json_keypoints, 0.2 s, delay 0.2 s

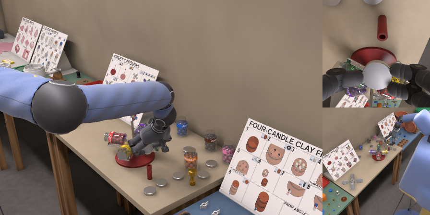R 687 -424 126, 8 62 -78, -99 14 0, 35, tips 0 -30 159, 15 28 160, -15 28 160. Base. Camera -5 -1582 899, 50 76 -41, 82 -57 -5
{"arm": {"points": [676.7, -498.3, 219.4, 714.1, -427.8, 125.7, 659.4, -420.2, 125.8], "thumb": [0.0, -29.9, 159.1], "index": [15.2, 28.2, 160.0], "middle": [-15.2, 27.6, 160.1]}, "base": [0.0, 0.0, 0.000]}

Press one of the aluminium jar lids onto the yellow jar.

{"arm": {"points": [617.7, -501.7, 197.7, 670.0, -419.5, 124.7, 631.9, -405.3, 124.7], "thumb": [0.0, -23.6, 156.5], "index": [15.2, 22.7, 157.9], "middle": [-15.2, 23.2, 158.4]}, "base": [-0.1, 0.0, 0.000]}
